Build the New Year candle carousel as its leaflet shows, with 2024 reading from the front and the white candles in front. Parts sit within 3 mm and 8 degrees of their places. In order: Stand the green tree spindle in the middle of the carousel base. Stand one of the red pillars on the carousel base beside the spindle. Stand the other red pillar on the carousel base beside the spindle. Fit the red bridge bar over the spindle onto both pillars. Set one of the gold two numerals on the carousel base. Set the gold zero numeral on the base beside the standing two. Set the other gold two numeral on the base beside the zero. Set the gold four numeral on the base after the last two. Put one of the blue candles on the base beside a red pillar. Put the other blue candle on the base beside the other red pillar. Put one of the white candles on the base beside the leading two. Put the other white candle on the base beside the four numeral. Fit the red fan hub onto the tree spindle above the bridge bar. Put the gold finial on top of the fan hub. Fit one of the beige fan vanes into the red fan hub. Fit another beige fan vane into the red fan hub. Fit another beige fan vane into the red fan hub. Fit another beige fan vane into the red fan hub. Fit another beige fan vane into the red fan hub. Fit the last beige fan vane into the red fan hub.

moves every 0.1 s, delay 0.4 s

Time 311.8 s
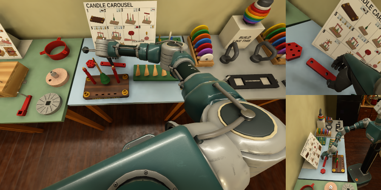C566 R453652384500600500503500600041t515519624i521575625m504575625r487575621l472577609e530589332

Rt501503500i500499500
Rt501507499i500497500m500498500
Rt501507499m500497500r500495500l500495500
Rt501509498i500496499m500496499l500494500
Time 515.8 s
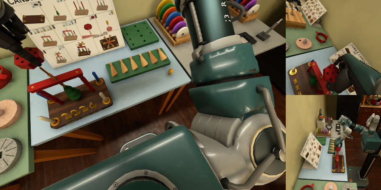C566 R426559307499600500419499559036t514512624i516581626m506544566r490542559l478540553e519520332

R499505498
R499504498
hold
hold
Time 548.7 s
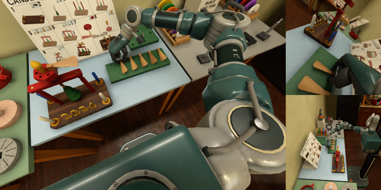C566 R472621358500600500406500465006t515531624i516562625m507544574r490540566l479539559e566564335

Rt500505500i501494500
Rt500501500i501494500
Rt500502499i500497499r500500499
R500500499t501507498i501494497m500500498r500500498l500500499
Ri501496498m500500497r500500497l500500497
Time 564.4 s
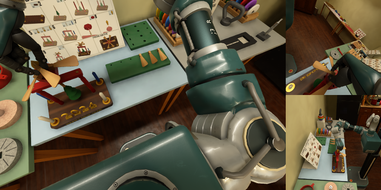C566 R431564302499600499439498421001t515534624i516557625m507544566r490541559l479540554e521535337

hold
R499504499499502499500
R499507500498503499500
R499508501498503499500
R499506500
R499505499
R499505498
hold
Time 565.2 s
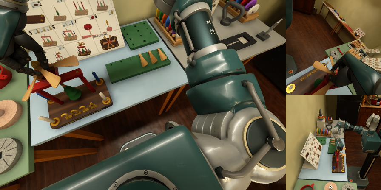C566 R431566302499600497437497423001t515534624i516557625m507544566r490541559l479540554e522536338

hold
R500500499
hold
hold
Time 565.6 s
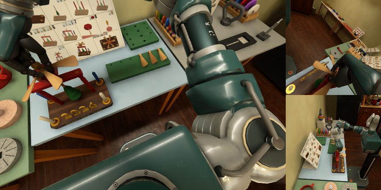C566 R431568302500600496436497423001t515535624i516557625m507544566r490541559l479540554e522537338

hold
R499502498
R499504498
R499505499
R500504499
R500503499
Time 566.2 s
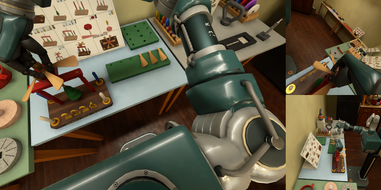C566 R431568303500600496436497423001t515535624i516557625m507544566r490541559l479540554e522537338

hold
hold
hold
Rt500503499i500497499
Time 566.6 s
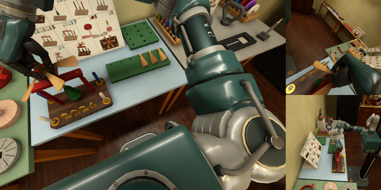C566 R431570303500600496436497423001t515534624i516557625m507544566r490541559l479540554e522538338

Rt499500500i500499500
Rt500499500i500501500
Rt500498500i500502500
Rt500498500i500502500
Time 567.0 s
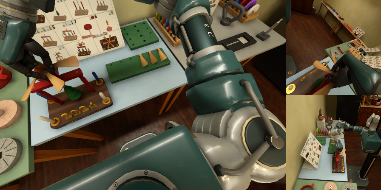C566 R431570303500600496436497423002t515534624i516558625m507544566r490541559l479540554e522538338

Rt500498500i500503500
hold
hold
hold
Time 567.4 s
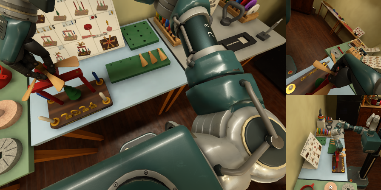C566 R431570303500600496436497423004t515532624i516559626m507544566r490541559l479540554e522539338

hold
R499491498
R500481499t500497500i499502500
R505472504500501500500i499504500m500499503r500500502l500500502e505485498
R512469511501503500500t500498500m500498504r500498503l500499504
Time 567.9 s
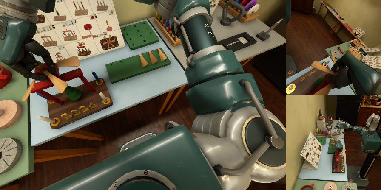C566 R431570303500600496436497423006t515531624i516561626m507544566r490541559l479540554e522539338

R525478524501506500500m500498504r500498503l500499504
R535490534501508500500m500500502r500499503
R543498542500510500500m500500502l500500502e549505504
R545501544500510499500r500500502e551506501
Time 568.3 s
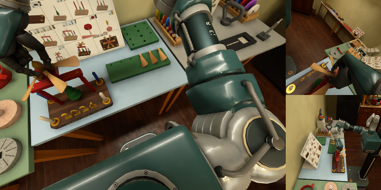C566 R432562304500600496435497424010t515529624i515564626m507543568r490541560l478540555e524533337

R546511544501510499500m500500502r500501502e550512499
R545522543501510499500e548518497
R545537544501510499500m500501501l501500500e549522494
R545548544501510499500m499501501
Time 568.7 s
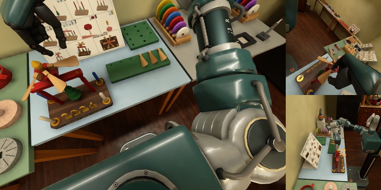C566 R447558319499600497427497432010t515528624i515566626m507542571r490539564l478539559e543535339

R545555544501510500500
R545555543501510500500m500501501
R546555544501510499500m500501501e534522486
R544555543501510499500e527518487
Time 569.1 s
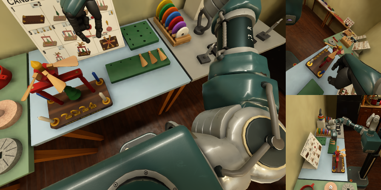C566 R469572340499600498416498445011t515528624i515566626m507542573r491540566l479539559e563543336

R539554538501509499500
R532552531501507500500
R520540519501504500500
R510527509501502500500
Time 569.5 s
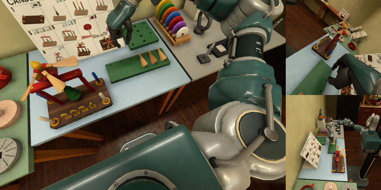C566 R488595359500600499409499458011t515528624i515566626m506543574r491540566l479539559e577554331

R502512501
R500504499
hold
hold
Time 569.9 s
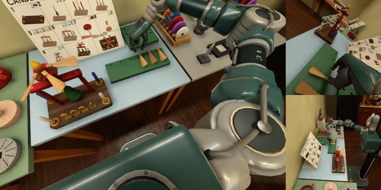C566 R498611368500600499407499464011t515528624i515566626m506543574r491540566l479539559e580560328

hold
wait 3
R499502498500501499500
R499506498
R499512498
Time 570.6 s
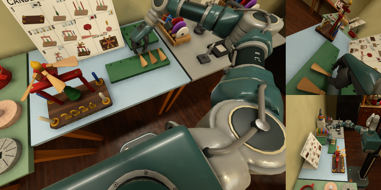C566 R498614368500600500407500464011t515528624i515566626m506543574r491540566l479539559e581561328

R500515499501500500500t500502500i500497500
R500513499t500504499i500495499
R500509499t500501500i500498500
R499504499t500502500i500497499
Rt500504499i501495498m500500497r499500498l500500498
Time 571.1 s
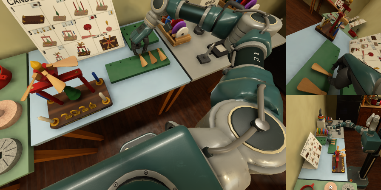C566 R498617368500600500406500465011t515528624i515566626m506543574r491540566l479539559e580562328

Rt500499500i500499500m500500501r499500500l500499500
Rt500503499i500497499m500500499r500500499l500500499
Rm500500497r500501498l500501498
Rm500500497r500500497l501500497
